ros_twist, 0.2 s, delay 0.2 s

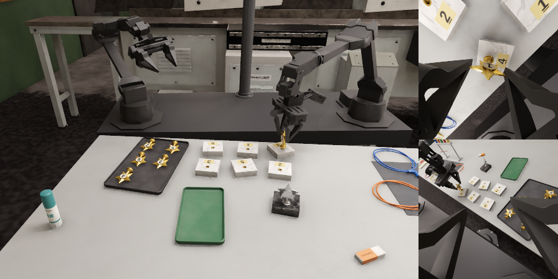R 247 -312 255, 62 56 -55, 63 -77 -8, 66. L 366 60 70, 1 0 -100, -97 -25 -1, 49. Camera 1206 -180 526, -87 0 -49, 1 100 0

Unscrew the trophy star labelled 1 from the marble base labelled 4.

right_twist: {linear: {x: 0.000, y: 0.000, z: 0.000}, angular: {x: 0.00, y: 0.00, z: 0.00}}
right_gripper: {position: 0.066}
left_twist: {linear: {x: -0.004, y: -0.005, z: 0.000}, angular: {x: -0.02, y: 0.02, z: 0.10}}
left_gripper: {position: 0.066}
